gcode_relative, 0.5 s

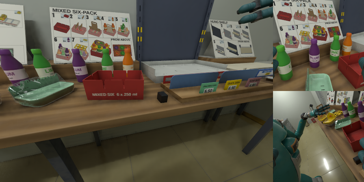R 287 -329 236, 19 97 -16, 88 -24 -41, 126, tips 0 -75 146, 12 74 147, -12 74 147. L 487 217 180, 79 -60 -10, -61 -79 -5, 126, tips 0 75 145, 12 -74 147, -12 -74 147. Base. Head -19 26. Camera 185 -29 141, 85 -29 -44, -32 -95 0

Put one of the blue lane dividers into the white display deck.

M100 (base) 22.8 -82.8 -2.0
